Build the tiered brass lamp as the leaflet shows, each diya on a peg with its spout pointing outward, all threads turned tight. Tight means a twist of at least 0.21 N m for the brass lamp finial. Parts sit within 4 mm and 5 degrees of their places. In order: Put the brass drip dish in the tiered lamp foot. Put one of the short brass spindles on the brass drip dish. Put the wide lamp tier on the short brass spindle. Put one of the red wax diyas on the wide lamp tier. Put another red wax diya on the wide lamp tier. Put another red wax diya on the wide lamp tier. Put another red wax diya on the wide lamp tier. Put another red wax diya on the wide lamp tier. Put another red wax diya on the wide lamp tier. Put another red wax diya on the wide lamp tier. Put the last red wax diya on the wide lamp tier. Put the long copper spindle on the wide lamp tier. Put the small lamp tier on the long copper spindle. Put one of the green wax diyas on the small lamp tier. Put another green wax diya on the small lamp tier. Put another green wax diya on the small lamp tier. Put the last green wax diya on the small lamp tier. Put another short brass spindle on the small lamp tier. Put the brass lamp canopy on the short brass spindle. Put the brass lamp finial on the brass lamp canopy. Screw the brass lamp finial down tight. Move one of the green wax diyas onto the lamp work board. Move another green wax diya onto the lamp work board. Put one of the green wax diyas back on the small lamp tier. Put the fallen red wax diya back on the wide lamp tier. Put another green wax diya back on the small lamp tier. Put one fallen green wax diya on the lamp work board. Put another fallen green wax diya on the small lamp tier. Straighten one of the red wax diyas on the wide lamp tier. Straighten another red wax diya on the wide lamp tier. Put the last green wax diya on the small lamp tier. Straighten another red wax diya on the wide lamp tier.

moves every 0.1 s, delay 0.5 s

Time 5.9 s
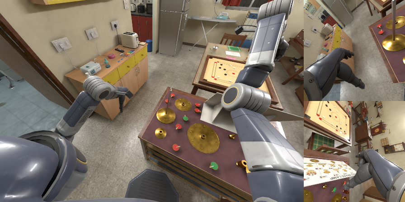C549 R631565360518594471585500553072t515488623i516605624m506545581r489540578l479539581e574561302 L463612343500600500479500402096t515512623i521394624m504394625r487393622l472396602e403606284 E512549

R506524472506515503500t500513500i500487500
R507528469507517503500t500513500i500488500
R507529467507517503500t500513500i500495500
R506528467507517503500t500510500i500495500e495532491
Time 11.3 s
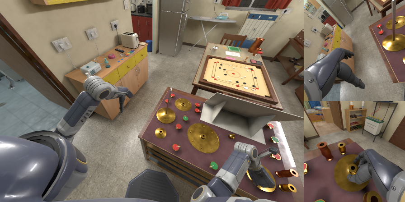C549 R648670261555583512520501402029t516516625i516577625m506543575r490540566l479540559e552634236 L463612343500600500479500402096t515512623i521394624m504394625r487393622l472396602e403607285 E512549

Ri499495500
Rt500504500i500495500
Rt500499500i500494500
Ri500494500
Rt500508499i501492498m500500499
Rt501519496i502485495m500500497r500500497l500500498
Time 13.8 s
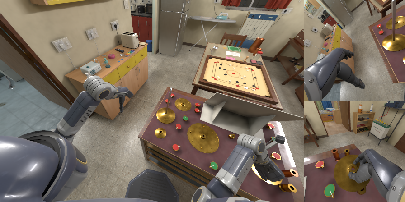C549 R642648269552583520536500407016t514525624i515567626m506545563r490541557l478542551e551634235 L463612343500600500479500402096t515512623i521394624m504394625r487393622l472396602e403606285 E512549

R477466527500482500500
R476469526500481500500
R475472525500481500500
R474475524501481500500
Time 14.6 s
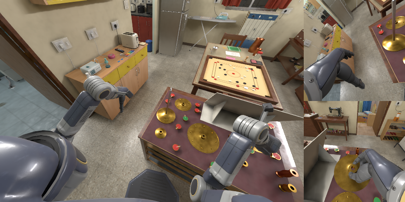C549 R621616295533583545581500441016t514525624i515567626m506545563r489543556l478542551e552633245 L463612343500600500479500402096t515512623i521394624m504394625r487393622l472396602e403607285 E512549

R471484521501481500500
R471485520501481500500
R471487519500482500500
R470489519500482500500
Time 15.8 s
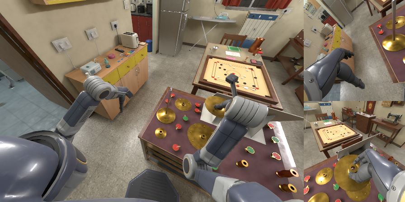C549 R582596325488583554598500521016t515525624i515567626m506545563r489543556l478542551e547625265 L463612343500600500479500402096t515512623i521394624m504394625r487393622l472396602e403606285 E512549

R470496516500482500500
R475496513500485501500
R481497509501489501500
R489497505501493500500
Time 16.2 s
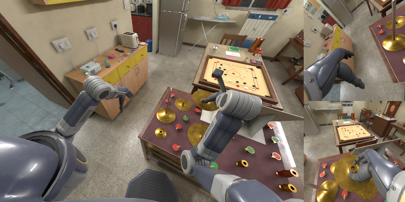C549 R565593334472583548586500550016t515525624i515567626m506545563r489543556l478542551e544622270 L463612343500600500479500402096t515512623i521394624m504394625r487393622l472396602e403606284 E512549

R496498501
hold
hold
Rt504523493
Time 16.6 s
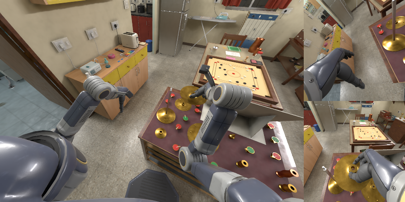C549 R553592340462583540573500568016t515525624i515567626m506545563r489543556l478542551e543620272 L463612343500600500479500402096t515512623i521394624m504394625r487393622l472396602e403606284 E512549

hold
R502499497
hold
hold
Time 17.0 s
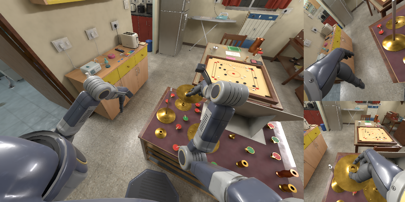C549 R550591342459583538568500573016t515525624i515567626m506545563r489543556l478542551e543620272 L463612343500600500479500402096t515512623i521394624m504394625r487393622l472396602e403606284 E512549

hold
R492499505
R483499513
R474498520
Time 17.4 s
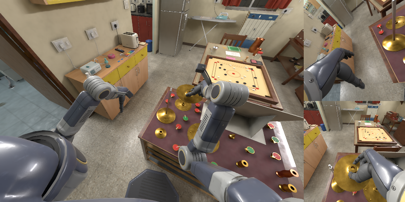C549 R550591342459583539569500573016t516525624i515567625m506545563r489543556l478542551e543620272 L463612343500600500479500402096t515512623i521394624m504394625r487393622l472396602e403606284 E512549

R470498524
R468498525
R470500524
R478503517
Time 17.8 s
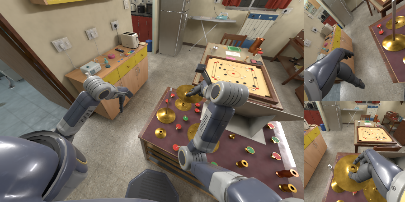C549 R549591343459583539569500573016t516525624i515567625m506545563r489543556l478542551e542620272 L463612343500600500479500402096t515512623i521394624m504394625r487393622l472396602e403606284 E512549

R488507509
R496512503
R500515499
R501515498
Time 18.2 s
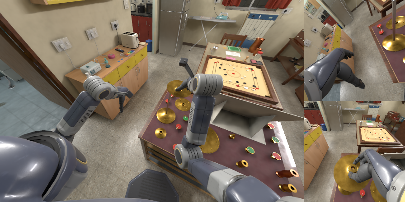C549 R537591353460583538569500573016t516525624i515567625m506545563r489543556l478542551e538617275 L463612343500600500479500402096t515512623i521394624m504394625r487393622l472396602e403606284 E512549

R501516498
R501520498t501523493
R501525498
R501534499
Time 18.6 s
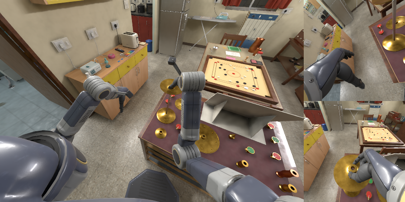C549 R530596359460583538569500573016t516525624i515567625m506545563r489543556l478542551e537618273 L463612343500600500479500402096t515512623i521394624m504394625r487393622l472396602e403606284 E512549

R501544499
R501550498
R501550498
R501550499
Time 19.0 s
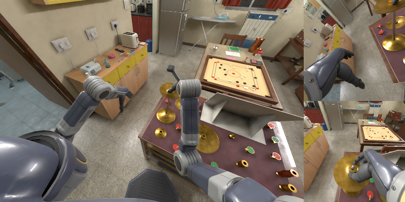C549 R530603359460583539569500573016t516525624i515567625m506545563r489543556l478542551e538621269 L463612343500600500479500402096t515512623i521394624m504394625r487393622l472396602e403606284 E512549

R501551499
R501551498
R501549498
R501542499
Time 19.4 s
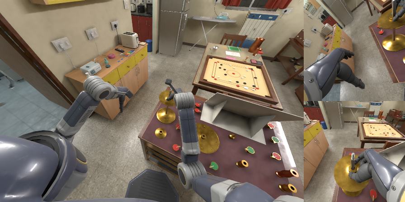C549 R530622359460583539569500573016t515525624i515567625m506545563r489543556l478542551e542628258 L463612343500600500479500402096t515512623i521394624m504394625r487393622l472396602e403606284 E512549

R501533499
R501522499
R500514499t502518495i503483495
R500506499t501506499i501494499
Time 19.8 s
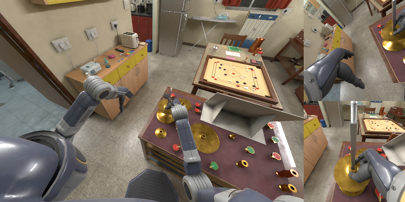C549 R530645359459583538569500573016t515525624i515567625m506545563r489543556l478542551e546632247 L463612343500600500479500402096t515512623i521394624m504394625r487393622l472396602e403606284 E512549

R501501498t500499500i500501500
Rt500498500i500502500
Rt500497500i500503500
Rt500496500i500503500
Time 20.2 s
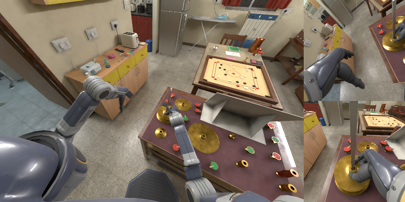C549 R530661359459583539569500573016t515525624i515567625m506545563r489543556l478542551e548633243 L463612343500600500479500402096t515512623i521394624m504394625r487393622l472396602e403606284 E512549

Rt500492500i500507500m500499505r500498504l501498503
Rt500493500m500499506r500499504l500499503
Rt500496500m500500506r500498507l500499504
Ri500501500m500500506l500499502
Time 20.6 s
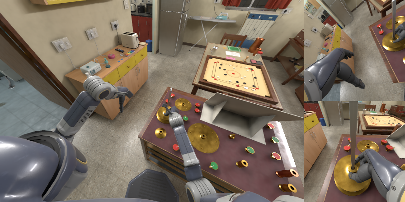C549 R530662359459583539569499573019t515523624i515570626m506545563r489543556l478542551e548633243 L463612343500600500479500402096t515512623i521394624m504394625r487393622l472396602e403606285 E512549

Rm500500506r500500504l501498504
Rt500501500r500500502
Rr500500502l501499504
Rr500500502l501500502
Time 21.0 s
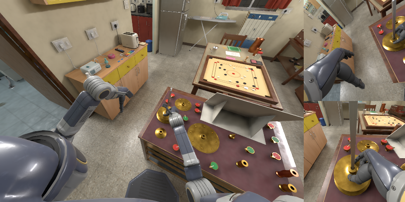C549 R530662359460583539569500573029t515516624i515576626m506544567r490541559l478541554e548633243 L463612343500600500479500402096t515512623i521394624m504394625r487393622l472396602e403606285 E512549

hold
hold
hold
R500499500
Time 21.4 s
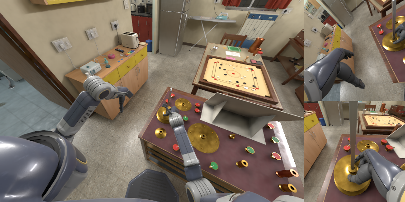C549 R530662359460583539569500573029t515516624i515577626m506544574r490540564l478539558e548633243 L463612343500600500479500402096t515512623i521394624m504394625r487393622l472396602e403606285 E512549

hold
Rt500501500
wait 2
R508490492
R517481483
R528478474500497501500
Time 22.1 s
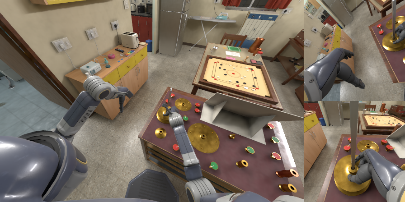C549 R530662360460583539569500573028t515517624i515577626m506544574r490541566l479539559e548633243 L463612343500600500479500402096t515512623i521394624m504394625r487393622l472396602e403606285 E512549

R536479469500494501500i500499500
R541485466500491501500
R543493464501488501500
R544498464501487501500
R544500465501486501500
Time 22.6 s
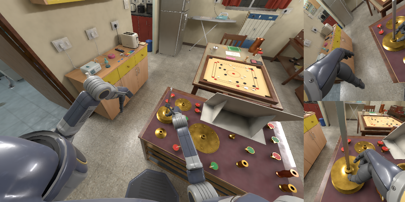C549 R534657355459583539568500573028t515517624i515577626m506544574r490541566l479539559e549633240 L463612343500600500479500402096t515512623i521394624m504394625r487393622l472396602e403606284 E512549

R543500465501485501500
R543500465501485501500
R543500465500485501500
R543500465500485501500
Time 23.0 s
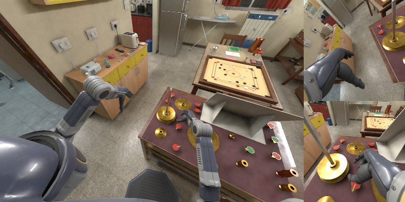C549 R552652340453582533557500582027t515517624i515576626m506544574r490541566l479539559e553634228 L463612343500600500479500402096t515512623i521394624m504394625r487393622l472396602e403606285 E512549

R543500465501486501500
R543501465500486501500
R543501465500487501500
R541500466500488501500
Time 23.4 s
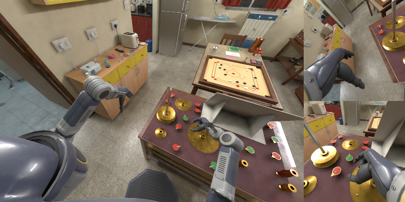C549 R571652325446581523539500592027t515517624i515576626m506544574r490541566l479539559e552634224 L463612343500600500479500402096t515512623i521394624m504394625r487393622l472396602e403606285 E512549

R534500472499490500500e524491536
R526500478499492500500e522492526
R522500482499494500500e523494513
R522499483499495500500e527497495
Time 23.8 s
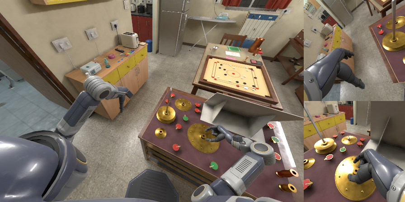C549 R589652309441580512519500598027t515517624i515576626m506544574r490541566l479539559e553634237 L463612343500600500479500402096t515512623i521394624m504394625r487393622l472396602e403606285 E512549

R523499481500495500500e530499480
R524501479500496500500e531499474
R525501478500496500500e531497474
R530501474e532493475
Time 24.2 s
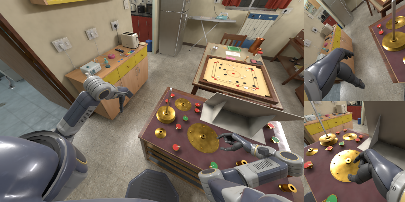C549 R603652297439579505506499600027t515517624i515576626m506544574r490541566l479539559e562631251 L463612343500600500479500402096t515512623i521394624m504394625r487393622l472396602e403606285 E512549

R536502468499499500500e535489476
R535504469e531488481
R526508476
R515508486
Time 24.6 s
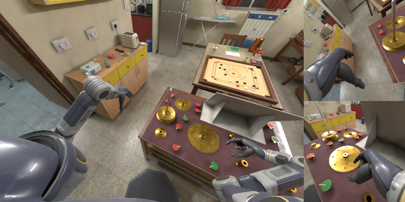C549 R613652289438579500499499600027t515517624i515576626m506544574r490541566l479539559e574630245 L463612343500600500479500402096t515512623i521394624m504394625r487393622l472396602e403606285 E512549

hold
hold
R499499499
hold
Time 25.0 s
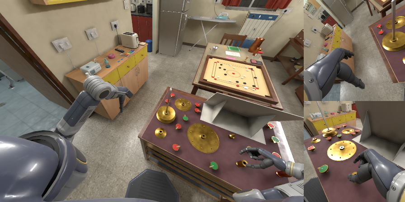C549 R627654277438578498497500600027t515517624i515576626m506544574r490541566l479539559e588626235 L463612343500600500479500402096t515512623i521394624m504394625r487393622l472396602e403606285 E512549

hold
R499499499
hold
hold
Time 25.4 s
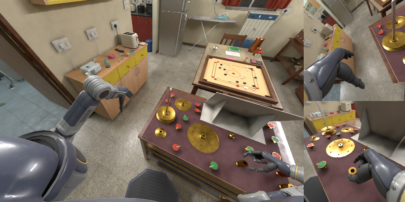C549 R629656275438579498497500600027t515517624i515576626m506544574r490541566l479539559e591624234 L463612343500600500479500402096t515512623i521394624m504394625r487393622l472396602e403606285 E512549

R499501499
R498510499
R497519499
R498523499
R499521499
R500513499
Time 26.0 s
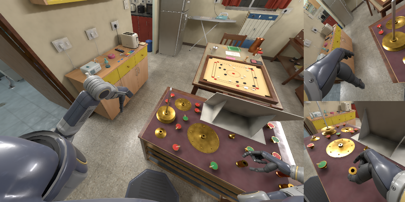C549 R629656275438579498497500600027t515517624i515576626m506544574r490541566l479539559e591624234 L463611343500600500479500402096t515512623i521394624m504394625r487393622l472396602e403606285 E512549

hold
hold
Rt500504500i500494500
Rt500505500
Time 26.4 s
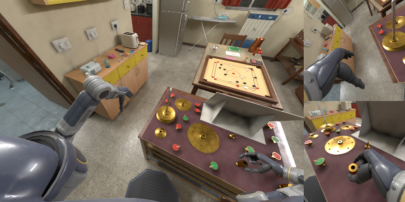C549 R629664275438579498497500600027t515517624i515576626m506544574r490541566l479539559e590625234 L463611343500600500479500402096t515512623i521394624m504394625r487393622l472396602e403606285 E512549

Ri500493500
Rt500504500i500493500
Rt500504500i500493500
Rt500504500i500493500
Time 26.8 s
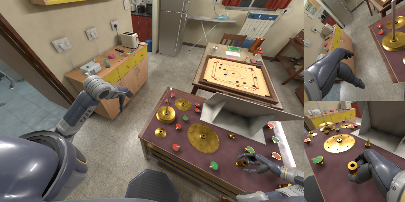C549 R629666275438579498497500600027t515517624i515576626m506544574r490541566l479539559e590625234 L463611343500600500479500402096t515512623i521394624m504394625r487393622l472396602e403606285 E512549

Rt500504500i500498499
Rt500503499i501493498
Rt501509498i502488497m500500498r500500498l500501499
Rt501514496i503483495m500500497r500500497l501500497
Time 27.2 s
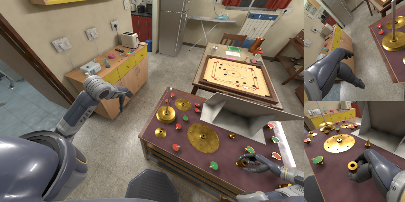C549 R629666275438579498497500600017t515523624i515567626m506544574r490541566l479539559e590625234 L463612343500600500479500402096t515512623i521394624m504394625r487393622l472396602e403606285 E512549

Rt501516496i502483495m500500497
Rt501517496m500500497r500500497l501500497
Rm500500497r500500497
Rt501516496m500500497l500500498
Rm500500497r500500497l500500498
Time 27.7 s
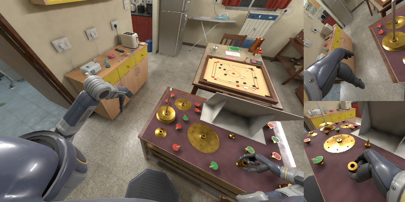C549 R629666275438579498497500600016t515524624i515565626m506544574r490541565l479539559e590625234 L463611343500600500479500402096t515512623i521394624m504394625r487393622l472396602e403606285 E512549

hold
Rm500500497r500501497l500501498
R499499500
hold
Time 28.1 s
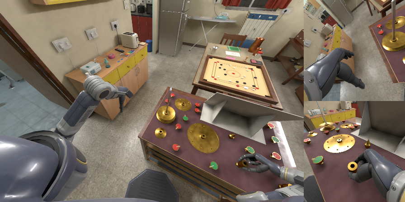C549 R629666275438579498497500600015t515524624i515564626m507544569r490541561l479539555e590625234 L463611343500600500479500402096t515512623i521394624m504394625r487393622l472396602e403606285 E512549

R499499500m500500497r500501498l500501499
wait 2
R499493499
R498485500
R495474504
R490466509501499500500
R482463516e493503499
